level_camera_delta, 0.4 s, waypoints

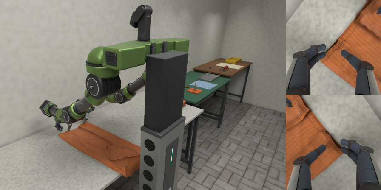R -448 822 1502, -33 94 -11, -32 0 95, 38, tips 0 -28 146, 12 27 147, -12 27 147. L -559 822 1364, 3 94 33, 100 -1 -6, 38, tips 0 28 145, 12 -27 146, -12 -27 147. Base. Camera 1670, 1 36 93, 100 -3 0

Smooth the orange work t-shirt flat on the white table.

R500503500500500500501t500500500i500500500m500500500 L500502500500500500501t500500500i500500500m500500499 B500500500
